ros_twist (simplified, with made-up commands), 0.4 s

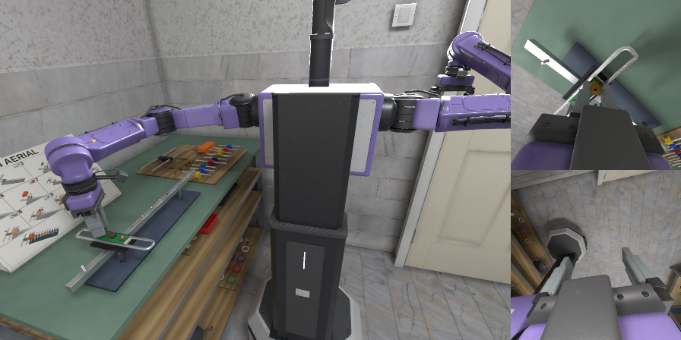R 321 -442 1067, 0 0 -100, 0 -100 0, 94. L -368 523 904, 0 0 -100, 83 56 0, 23. Base. Camera -732 -41 1315, 85 28 -45, 28 -96 -5

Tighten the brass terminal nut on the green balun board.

right_twist: {linear: {x: 0.000, y: 0.000, z: 0.000}, angular: {x: 0.00, y: 0.00, z: 0.00}}
right_gripper: {position: 0.094}
left_twist: {linear: {x: 0.000, y: 0.000, z: 0.002}, angular: {x: 0.01, y: 0.00, z: -2.09}}
left_gripper: {position: 0.000}
cmd_vel: {linear: {x: 0.000, y: 0.000}, angular: {z: 0.000}}
